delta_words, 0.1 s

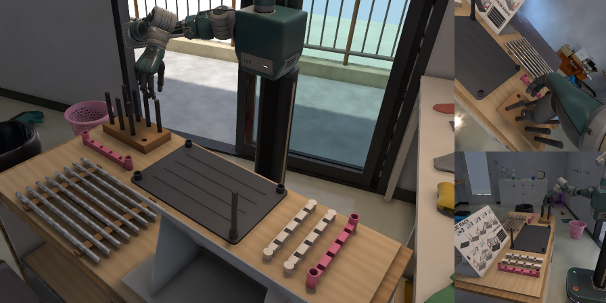R -220 559 1115, 0 100 0, -38 0 -93, 37, tips 15 20 125, 24 73 126, 6 73 125, -10 40 66, -22 39 59. Base. Camera 1536, 1 58 82, 100 -2 0

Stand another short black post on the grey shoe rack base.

R down 3 tipaway 0 close 3t500504500i500497500m500497500r500500500l500500499 B500500500
